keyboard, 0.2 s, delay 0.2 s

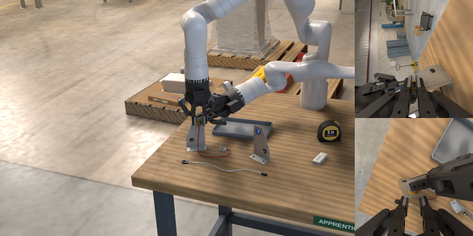R 26 647 1339, 1 100 -1, 100 -1 8, 22. L 38 662 1378, -86 26 -44, 27 96 2, 7. Camera 758, -3 43 90, 100 7 0

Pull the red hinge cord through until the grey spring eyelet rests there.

R> s1 z27 L> x7
